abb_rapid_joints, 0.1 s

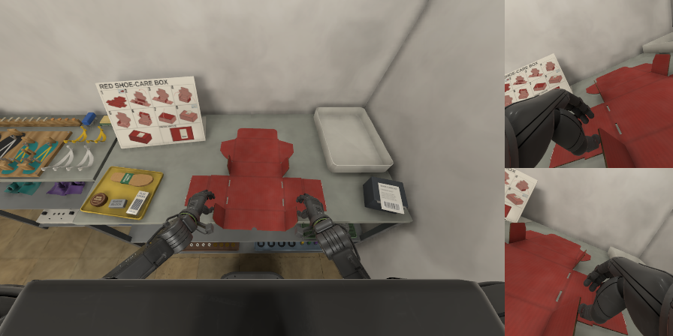R joints -29 20 -13 122 -9 -35 48, 373 -168 85, 33 29 -90, 94 -20 28, 26, tips 8 22 103, 18 61 105, 4 61 105, -11 61 102, -23 63 92. L joints -15 39 -33 120 -20 -39 76, 387 147 85, 30 -32 -90, -95 -11 -28, 26, tips 10 -22 103, 18 -61 105, 3 -61 106, -10 -61 102, -23 -63 92. Torso joints 855. Base. Head 0 56. Camera 117 0 714, 56 0 -83, 0 -100 0
T_ROB_R: MoveAbsJ [-29.1,20.2,-12.8,122.0,-9.4,-34.8,48.3], vmax, fine, tool0;
T_ROB_R: g_MoveTo 26.4;
T_ROB_R: Set_thumb [7.7,21.7,103.2];
T_ROB_R: Set_index [17.9,60.9,105.1];
T_ROB_R: Set_middle [3.9,60.5,104.9];
T_ROB_R: Set_ring [-10.6,60.8,101.8];
T_ROB_R: Set_little [-23.3,62.7,92.1];
T_ROB_L: MoveAbsJ [-15.5,39.1,-32.8,120.0,-20.3,-39.2,76.4], vmax, fine, tool0;
T_ROB_L: g_MoveTo 25.9;
T_ROB_L: Set_thumb [9.9,-22.3,103.1];
T_ROB_L: Set_index [17.6,-61.0,105.3];
T_ROB_L: Set_middle [3.5,-60.5,105.7];
T_ROB_L: Set_ring [-10.4,-60.9,102.4];
T_ROB_L: Set_little [-23.0,-62.9,91.5];
Set_torso [854.9];
Set_base [0.0,0.0,0.0];
Set_head [0.0,56.0];

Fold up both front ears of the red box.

T_ROB_R: MoveAbsJ [-27.0,18.6,-16.7,120.2,-7.6,-31.7,48.5], vmax, fine, tool0;
T_ROB_R: g_MoveTo 31.8;
T_ROB_R: Set_thumb [23.7,15.7,105.2];
T_ROB_R: Set_index [17.8,61.0,105.0];
T_ROB_R: Set_middle [4.3,60.6,104.8];
T_ROB_R: Set_little [-23.3,62.5,92.1];
T_ROB_L: MoveAbsJ [-13.6,35.6,-35.9,118.4,-20.2,-35.9,76.6], vmax, fine, tool0;
T_ROB_L: g_MoveTo 33.6;
T_ROB_L: Set_thumb [22.9,-14.3,105.1];
T_ROB_L: Set_index [17.6,-61.1,105.3];
T_ROB_L: Set_middle [3.5,-60.4,105.7];
T_ROB_L: Set_ring [-10.4,-60.8,102.4];
T_ROB_L: Set_little [-22.9,-63.0,91.5];
Set_torso [853.6];
Set_base [0.1,0.0,0.0];
Set_head [0.1,55.9];
